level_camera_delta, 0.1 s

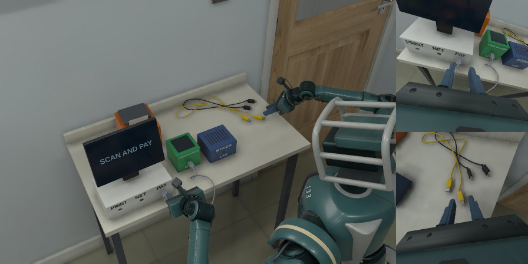R 277 1125 1335, -62 72 30, 44 0 90, 30. L -94 1059 839, -42 53 74, 87 -1 50, 32. Base. Camera 1182, -1 68 73, 100 2 0

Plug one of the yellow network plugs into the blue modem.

R499502500 L500500500 B500500500
